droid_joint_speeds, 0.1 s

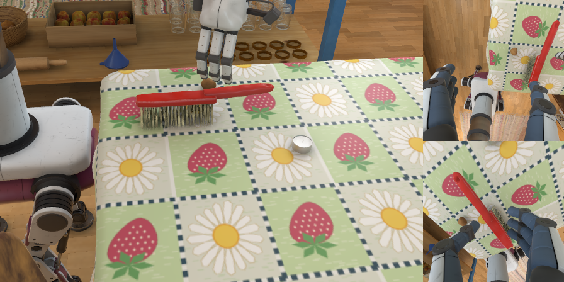R joints 128 -10 -17 93 -147 37 -92, 555 -282 142, -1 0 -100, -45 -89 0, 50, tips 0 -34 145, 23 33 146, 0 33 146, -23 33 146. L joints 120 -1 59 79 124 68 -24, 528 -56 248, 0 0 -100, 0 -100 0, 126, tips 0 76 145, 23 -74 147, 0 -74 147, -23 -74 147. Torso joints 225. Camera 395 -1027 581, 15 76 -63, 99 -16 4

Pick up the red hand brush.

[-0.30, -0.02, 0.03, -0.52, -0.13, 0.22, -0.90, 0.59, 0.000, 0.000, 0.000, 0.000, 0.000, 0.000, 0.000, 0.000, 0.000, 0.000, 0.000, 0.000, -0.01, -0.01, 0.00, -0.01, 0.00, 0.00, 0.00, 0.00, 0.000, 0.000, 0.000, 0.000, 0.000, 0.000, 0.000, 0.000, 0.000, 0.000, 0.000, 0.000, 0.004]
